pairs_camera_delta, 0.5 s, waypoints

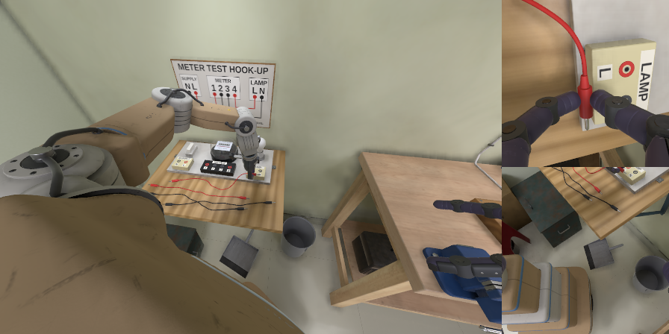R 295 95 255, -58 16 80, 71 -38 59, 126, tips 0 -74 146, 0 74 147. L 7 29 768, 8 50 86, 17 -86 49, 7, tips 0 12 145, 0 -11 146. Base. Camera 649, 0 -70 -71

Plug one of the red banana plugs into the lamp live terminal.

R: position x=+0 y=+0 z=+0 | L: position x=+0 y=-2 z=+18 rotation rx=+1.3 ry=+0.0 rz=+0.1 grip=-7 thumb thumb_x=+0 thumb_y=-6 thumb_z=-2 index index_x=+0 index_y=+10 index_z=-4 | base forward=+0 left=+0 turn_left=+0.0
